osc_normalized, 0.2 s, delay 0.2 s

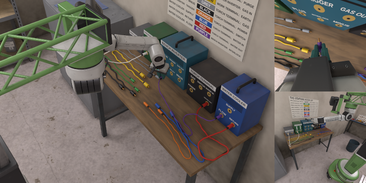R 894 187 928, 33 13 -93, 39 -92 0, 13. Base. Camera -56 -800 2085, 45 58 -68, 78 -63 -2

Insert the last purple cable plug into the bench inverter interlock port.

[0.131, 0.026, -0.124, 0.002, -0.006, -0.269, 1.00, 0.000, 0.000, 0.000]
